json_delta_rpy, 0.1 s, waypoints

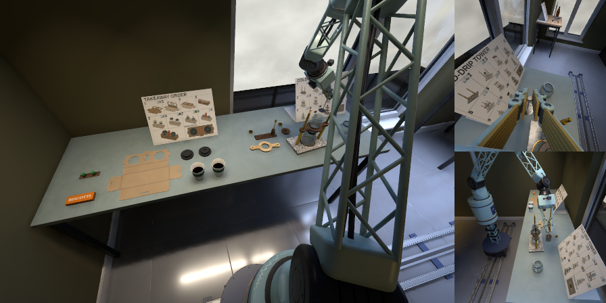R 833 -612 278, 12 -69 -71, -99 -16 -1, 12. Base. Camera 56 191 847, 64 -16 -75, -24 -97 0

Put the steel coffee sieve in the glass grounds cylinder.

{"arm": {"position": {"x": -30.7, "y": 73.6, "z": 71.0}, "rotation": {"roll": 0.6, "pitch": 0.6, "yaw": -2.7}, "grip": 0.00}, "base": {"forward": 0.0, "left": -0.2, "turn_left": 0.0}}
